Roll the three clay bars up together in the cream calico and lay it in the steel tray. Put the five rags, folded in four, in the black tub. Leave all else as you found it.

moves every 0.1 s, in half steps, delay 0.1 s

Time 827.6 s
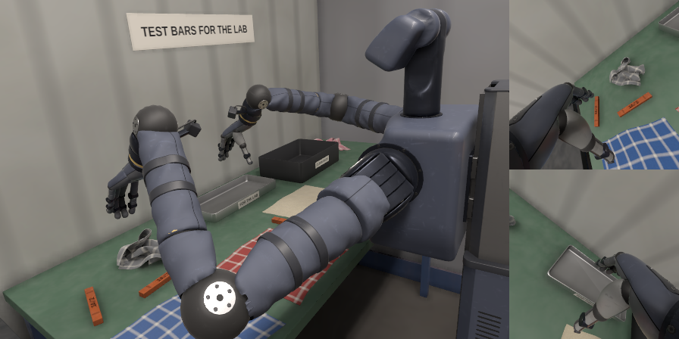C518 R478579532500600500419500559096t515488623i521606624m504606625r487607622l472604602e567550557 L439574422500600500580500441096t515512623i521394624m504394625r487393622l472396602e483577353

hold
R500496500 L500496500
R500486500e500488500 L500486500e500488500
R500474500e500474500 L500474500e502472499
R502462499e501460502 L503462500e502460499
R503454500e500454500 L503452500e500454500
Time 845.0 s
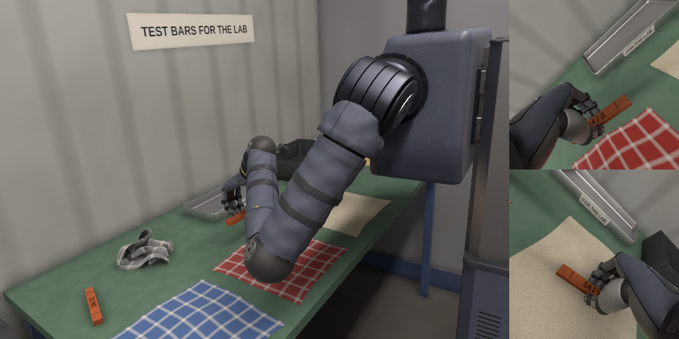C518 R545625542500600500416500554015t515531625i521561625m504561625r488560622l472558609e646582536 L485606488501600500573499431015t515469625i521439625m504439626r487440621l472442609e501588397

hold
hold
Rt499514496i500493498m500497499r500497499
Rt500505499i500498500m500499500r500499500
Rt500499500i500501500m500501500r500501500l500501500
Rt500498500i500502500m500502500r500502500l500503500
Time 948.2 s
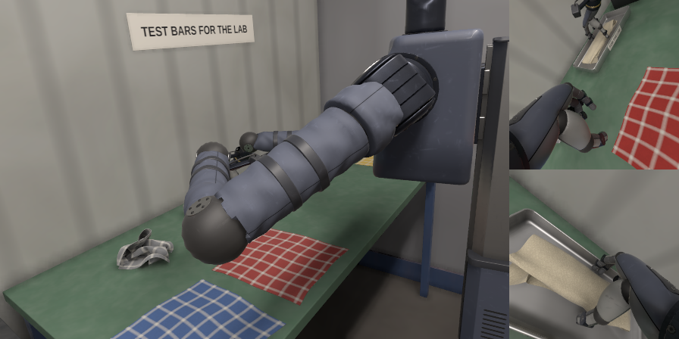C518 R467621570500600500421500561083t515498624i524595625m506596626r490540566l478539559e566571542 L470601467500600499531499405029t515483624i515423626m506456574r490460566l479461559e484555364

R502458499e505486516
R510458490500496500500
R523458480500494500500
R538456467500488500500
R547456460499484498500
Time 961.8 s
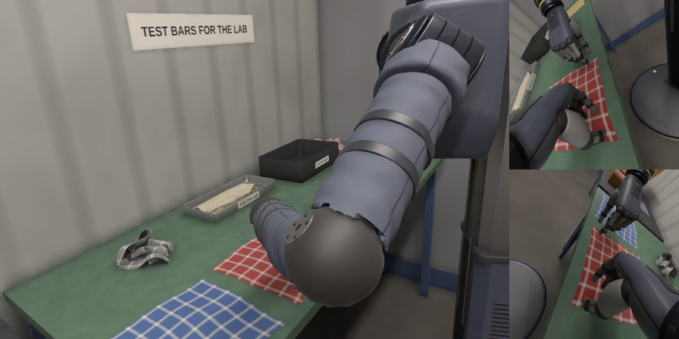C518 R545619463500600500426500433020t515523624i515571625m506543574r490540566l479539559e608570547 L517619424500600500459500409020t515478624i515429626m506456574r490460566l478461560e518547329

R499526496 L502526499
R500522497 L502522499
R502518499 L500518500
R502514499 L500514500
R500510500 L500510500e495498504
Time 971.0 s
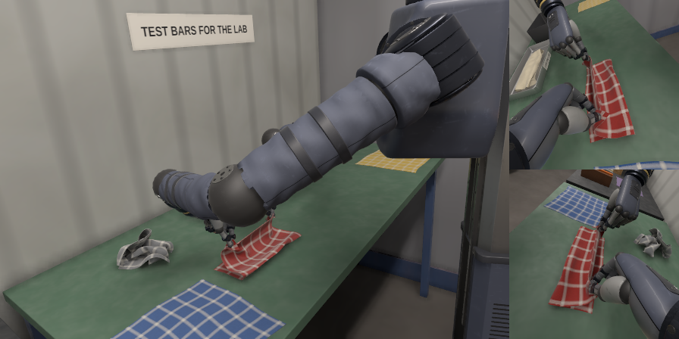C518 R504612495524595482426506433000t513549623i516558625m507546563r490542556l478542551e579558558 L474613455525595483458494410000t518448623i515437625m506455563r490457556l478458551e493549378

R488534514 L482532506
R491532512 L485530504
R493528510 L487528502
R496526511 L490526503
R497522510 L490522500
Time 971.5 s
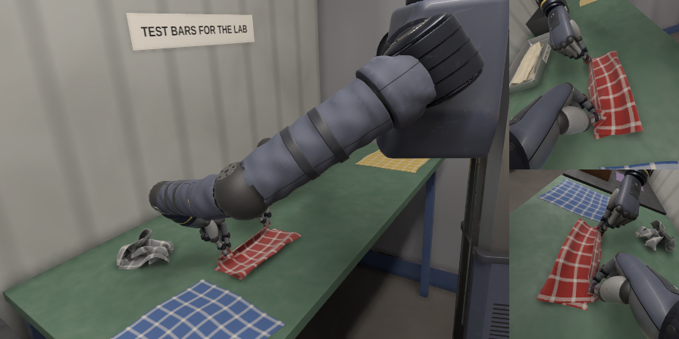C518 R500620498525595481426506433000t513549623i516558625m507546563r490542556l478542551e577561555 L471620457526595482459494409000t518448623i515437625m506455563r490457556l478458551e493551388

R498520507 L492516499
L495510496
R499492498500500500500 L503496498500500500500
L503494498
hold
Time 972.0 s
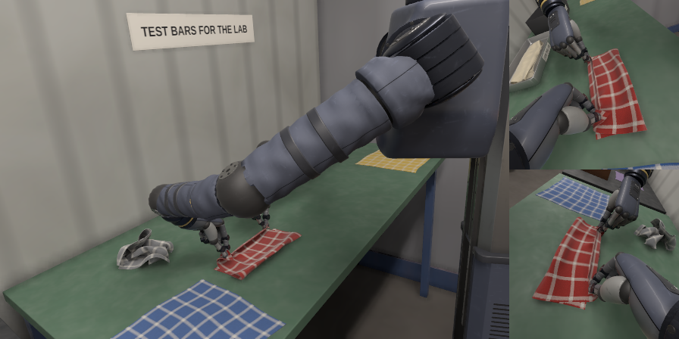C518 R499621499524595481426505433000t514549623i516558625m507546563r490542556l478542551e576561554 L470621459526595483458495409000t518448623i515437625m506455563r490457556l478458551e494552390

hold
R503504500
hold
hold
hold
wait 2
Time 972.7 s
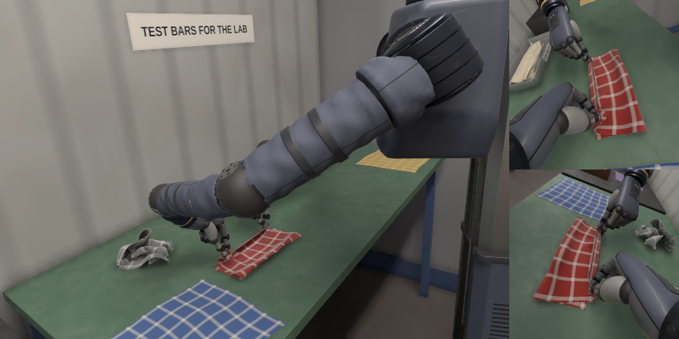C518 R499621499524595481426506433000t514549623i516558625m507546563r490542556l478542551e576561554 L470621458526595483458495409000t518448623i515437625m506455563r490457556l478458551e494551390

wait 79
R506490498500500497500 L504490495497500500500
R510476493499500496500 L508476491496500498500
R510466490499500496500 L510464490496500498500
R512464489498500494500 L513462490495500496500
R513468488497500492500 L514468489494500495500
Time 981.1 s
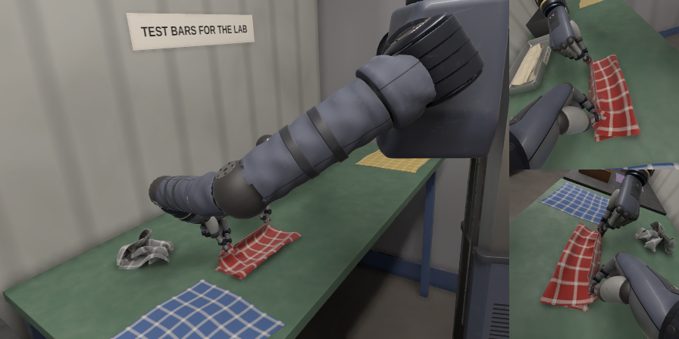C518 R501615497527594480426507433000t514549623i516558625m507546563r490542556l478542551e577560555 L472615457527594481458493409000t518448623i515437625m506455563r490457556l478458551e493550387

R516478485495500494500 L518478487492500493500
R524490482493500490500 L526488481493500490500
R532498479490500487500 L532498476490500487500
R532500476489500486500 L532502476489500486500
R526504481490500483500 L526504481488500484500
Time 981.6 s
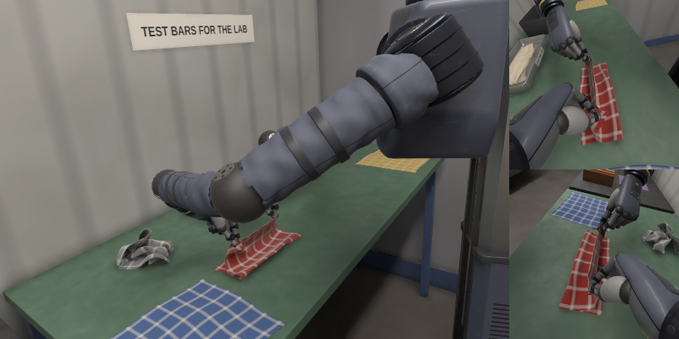C518 R508611492535590474427509432000t513549623i516558625m507546563r490542556l478542551e578559556 L479611452535590474458490410000t518448622i515437625m506455563r490457556l478458551e493550382

R511514492491500484500 L511514492489500486500
R498524501490500487500 L498524501490500487500
R493532508493500490500 L492530506493500490500
R493532508494500492500 L492530506494500492500
R497520502 L497520502
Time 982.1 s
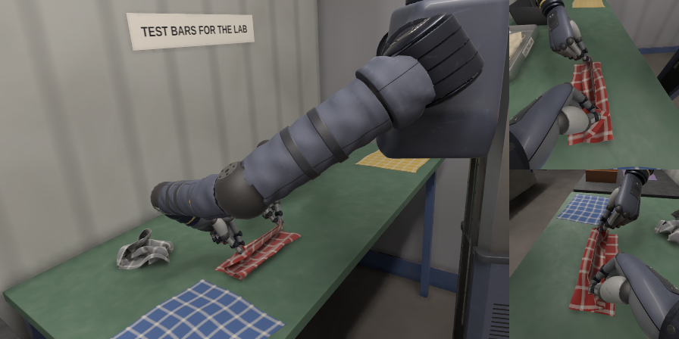C518 R509616491545583467428512431000t513549623i516558625m507546563r490542556l478542551e577562553 L480616451545583467457488411000t518448622i515437625m506455563r490457556l478458551e494551389

hold
hold
hold
hold
hold
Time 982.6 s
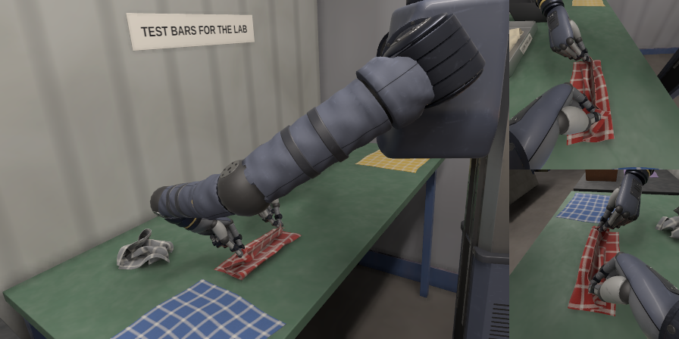C518 R509618491546582466428512431000t513549623i516558625m507546563r490542556l478542551e576563552 L480618451546582466456487411000t518448622i515437625m506455563r490457556l478458551e494552392

L498500501
L497500500
hold
hold
Lt502472483
L500500500
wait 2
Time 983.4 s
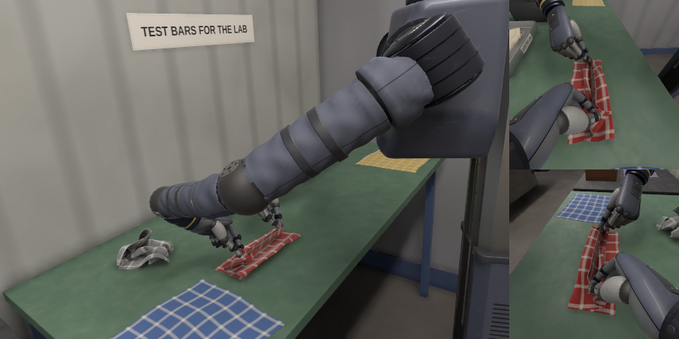C518 R509618491546582466428512431000t513549623i516558625m507546563r490542556l478542551e576563552 L480618451546582466456487411000t518448622i515437625m506455563r490457556l478458551e494551393

R506484495504500505500 L503484498504500505500
R513466490507500510500 L508466494507500510500e488488447
R519452488510498513500 L511452492510500513500
R519446486510498513500 L516446491510500513500
R519446486510500513500 L514446492510500513500
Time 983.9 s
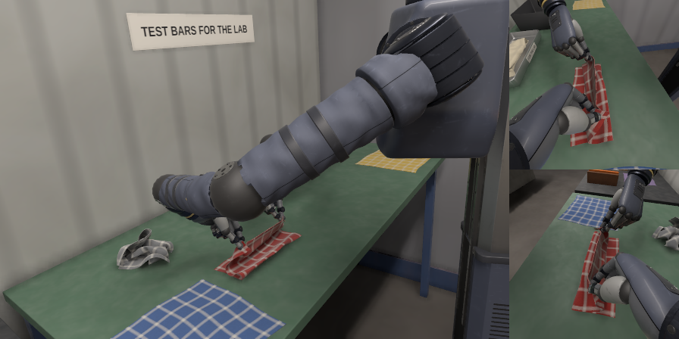C518 R512611489540587471428511431000t513549623i516558625m507546563r490542556l478542551e578560555 L482610451540587470457489410000t518448622i515437625m506455563r490457556l478458551e492549384

R518448487508500511500 L512448493508500511500
R516450491507500510500 L511450494507500510500
R511452494507500510500 L510452493506500508500
R510454493506500508500 L510454493506500508500
R508456494505500506500 L510456493505500506500
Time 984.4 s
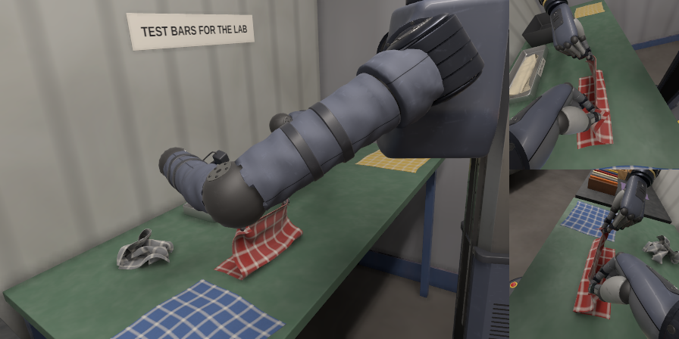C518 R515597486531593478427508432000t513549623i516558625m507546563r490542556l478542551e582555560 L484597449530592477458491410000t518448622i515437625m506455563r490457556l478458551e492546371

R508466494504500505500 L510466493504500505500
R510478493 L510478493
R514492489 L513492490
R518502487 L518502487
R524512482 L524512482
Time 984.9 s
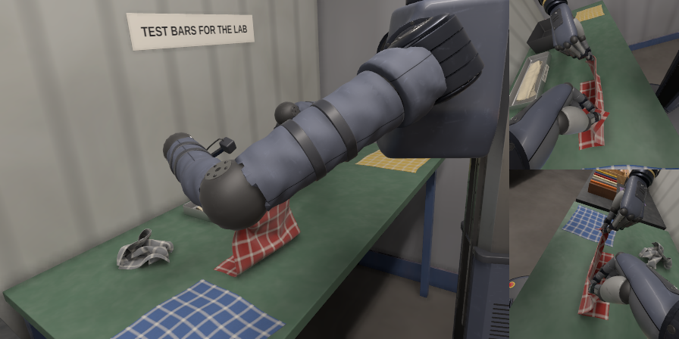C518 R518591484528594480426508433000t513549623i516558625m507546563r490542556l478542551e582553562 L487591447527594479458492410000t518448622i515437625m506455563r490457556l478458551e492543365

R527516480499500498500 L527516480e510502473
R530520480 L529520478499500498500
R527522482499500498500 L526522481499500496500
R519522486498500497500 L521522484
R513522490498500497500 L511522492498500497500
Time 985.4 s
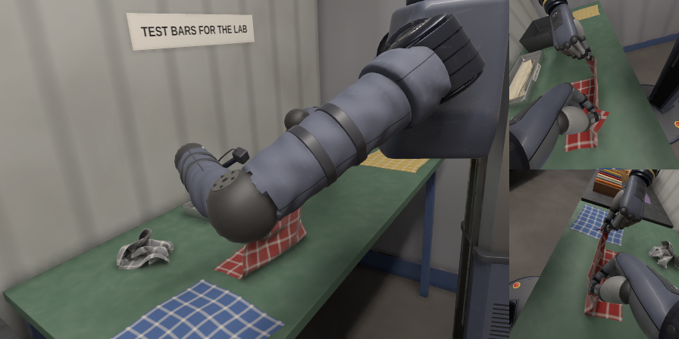C518 R525596479529593479427508433000t513549623i516558625m507546563r490542556l478542551e586555561 L494596442529593478458492410000t518448622i515437625m506455563r490457556l478458551e495545359

R503522498498500497500 L502522499496500495500
R494522505496500495500 L494522505496500495500
R486522511495500494500 L486522511495500494500
R481524514494500492500 L481524514494500492500
R476524518494500492500 L478524517494500492500
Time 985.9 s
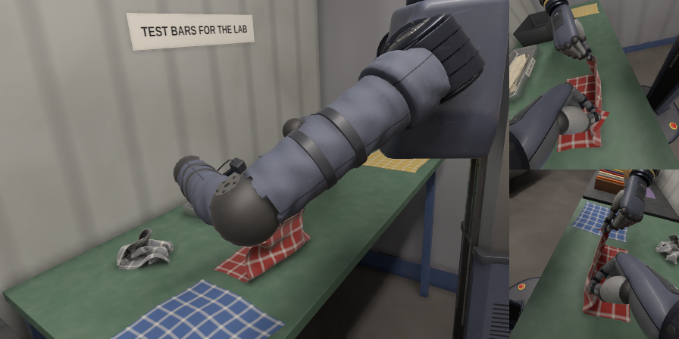C518 R524602480534591476427509432000t513549623i516558625m507546563r490542556l478542551e586557560 L493602442534591475458491410000t518448622i515437625m506455563r490457556l478458551e495547361

R474524519494500492500 L476524518494500492500
R476524518494500492500 L475524516494500492500
R478524517494500492500 L476524515495500494500
R479522516495500494500 L479522516494500495500
R481520514495500494500 L481520514494500495500
